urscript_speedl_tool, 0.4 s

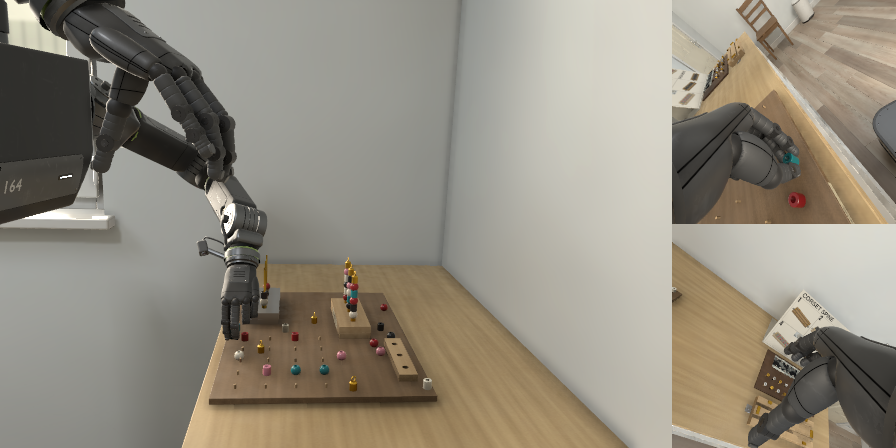R -136 39 416, 0 100 0, 100 0 -9, 81, tips 13 -10 103, 18 89 104, 3 90 105, -11 90 102, -24 88 86. L -170 374 873, 0 100 -1, -9 1 100, 5, tips 12 -28 105, 20 -46 106, 5 -46 105, -9 -34 52, -18 -33 47. Base. Camera 416, 1 20 98, 100 -3 0

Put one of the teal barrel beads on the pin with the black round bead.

speedl(in_tool([0.001, -0.001, 0.000, 0.00, 0.00, 0.00]), a=5) # right
rq_move(0) # right
set_thumb([0.000, 0.000, 0.000]) # right
set_index([0.000, 0.000, 0.000]) # right
set_middle([0.000, 0.000, 0.000]) # right
set_ring([0.000, 0.000, 0.000]) # right
set_little([0.000, 0.000, 0.000]) # right
speedl(in_tool([-0.045, 0.146, -0.163, 0.00, -0.01, -0.41]), a=5) # left
rq_move(255) # left
set_thumb([0.000, 0.000, 0.000]) # left
set_index([0.000, 0.000, 0.000]) # left
set_middle([0.000, 0.000, 0.000]) # left
set_ring([0.000, 0.000, 0.000]) # left
set_little([0.000, 0.000, 0.000]) # left
set_base([0.000, 0.000, 0.000])
